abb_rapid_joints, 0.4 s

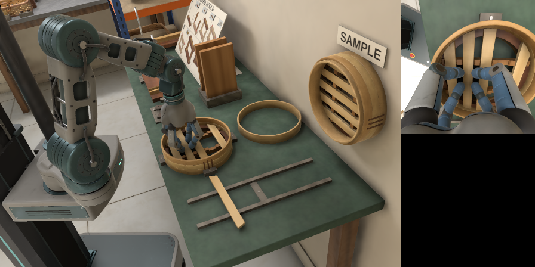R joints 38 -91 10 124 1 46 72, 381 147 44, 1 0 -100, 94 -33 1, 28, tips 0 -25 156, 23 0 156, 0 23 156, -23 0 156. Torso joints 473. Base. Camera 624 -701 720, -17 79 -59, 98 11 -15
MoveAbsJ [37.8,-90.9,9.9,123.8,0.5,46.3,71.8], vmax, fine, tool0;
g_MoveTo 28.0;
Set_thumb [0.0,-24.5,156.2];
Set_index [23.0,0.0,156.1];
Set_middle [0.0,22.5,156.2];
Set_ring [-23.3,0.0,156.3];
Set_torso [473.4];
Set_base [0.0,0.0,0.0];

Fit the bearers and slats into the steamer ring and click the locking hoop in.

MoveAbsJ [37.8,-90.8,9.7,123.7,0.4,46.6,71.8], vmax, fine, tool0;
g_MoveTo 40.3;
Set_thumb [0.0,-30.1,157.9];
Set_index [30.3,0.0,157.8];
Set_middle [0.0,30.2,157.5];
Set_ring [-30.5,0.0,157.8];
